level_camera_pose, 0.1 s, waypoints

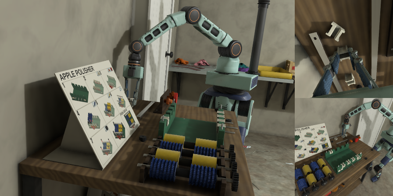R -63 369 1447, -3 98 -17, 98 0 -20, 29. Base. Camera 400, 2 23 97, 100 -7 0
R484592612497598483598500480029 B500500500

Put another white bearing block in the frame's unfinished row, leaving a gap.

R485586611497598483598500480020 B500499500
